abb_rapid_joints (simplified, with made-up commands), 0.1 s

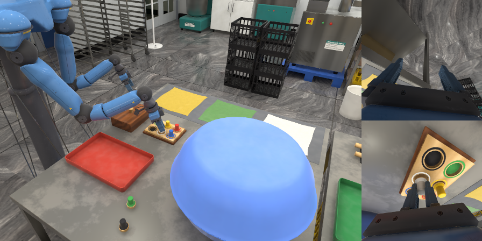R joints -7 24 90 0 -95 0, 639 -151 53, 34 4 -94, -12 99 0, 20. L joints 24 -14 133 5 -98 -12, 387 331 34, 37 6 -93, -17 98 0, 94. Torso joints 675. Base. Camera 749 -1204 846, -1 82 -58, 100 1 1
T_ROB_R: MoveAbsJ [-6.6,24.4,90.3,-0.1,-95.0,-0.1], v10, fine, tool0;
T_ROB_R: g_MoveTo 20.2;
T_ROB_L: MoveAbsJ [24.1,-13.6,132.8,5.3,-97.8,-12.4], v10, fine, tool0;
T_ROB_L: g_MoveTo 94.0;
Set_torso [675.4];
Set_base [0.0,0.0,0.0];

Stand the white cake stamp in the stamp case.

T_ROB_R: MoveAbsJ [-6.6,24.1,89.6,-0.1,-94.0,-0.1], v40, fine, tool0;
T_ROB_R: g_MoveTo 0.1;
